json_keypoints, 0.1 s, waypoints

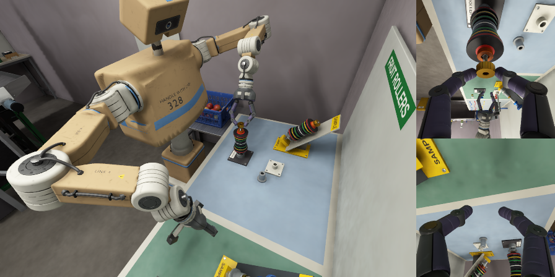R 379 -346 106, 9 33 -94, -97 26 0, 39, tips 0 -28 146, 0 27 146. L 327 64 208, 7 -49 -87, 99 13 0, 26, tips 0 22 145, 0 -21 146. Base. Camera 587 -558 704, -44 62 -65, 86 50 -11
{"right": {"points": [369.2, -386.4, 218.5, 407.7, -354.1, 105.6, 351.1, -338.9, 105.8], "thumb": [0.0, -27.9, 145.8], "index": [0.0, 27.3, 146.3]}, "left": {"points": [319.3, 122.6, 312.4, 349.8, 67.0, 208.0, 304.6, 60.8, 208.1], "thumb": [0.0, 21.6, 145.5], "index": [0.0, -20.7, 146.2]}, "base": [0.0, 0.0, 0.000]}

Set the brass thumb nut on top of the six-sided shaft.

{"right": {"points": [369.2, -386.9, 218.3, 407.7, -354.6, 105.4, 351.3, -339.5, 105.6], "thumb": [0.0, -28.1, 145.9], "index": [0.0, 27.5, 146.3]}, "left": {"points": [319.1, 122.0, 304.0, 342.0, 65.0, 199.8, 312.3, 60.9, 199.8], "thumb": [0.0, 16.5, 143.8], "index": [0.0, -12.5, 143.9]}, "base": [0.2, -0.2, -0.001]}
